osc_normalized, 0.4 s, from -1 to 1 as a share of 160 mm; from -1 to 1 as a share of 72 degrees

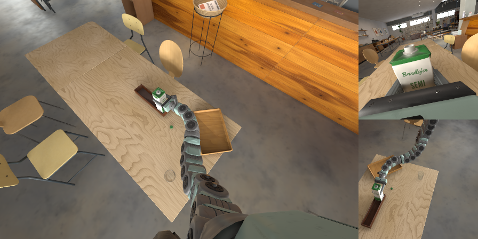R 706 -323 182, 96 3 -27, 3 -100 0, 66. Base. Camera 258 -44 947, 26 -30 -92, -75 -66 0

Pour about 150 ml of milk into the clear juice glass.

[-0.165, 0.094, 0.298, -0.029, 0.000, 0.002, -0.03, 0.000, 0.000, 0.000]
